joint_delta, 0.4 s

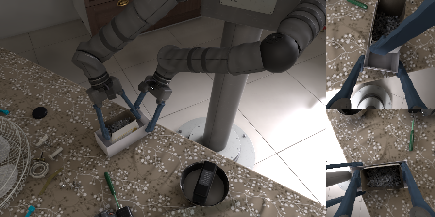R joints 107 -18 137 99 72 81 -164, 546 -272 97, 17 40 -90, 89 -46 -4, 110. L joints 83 -14 -117 86 -151 70 -109, 464 -239 42, 46 -26 -85, -49 -87 0, 83. Camera 1029 70 871, -60 -24 -77, -37 93 0

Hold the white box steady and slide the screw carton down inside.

R487502501493512494498490 L500500500500500500500497
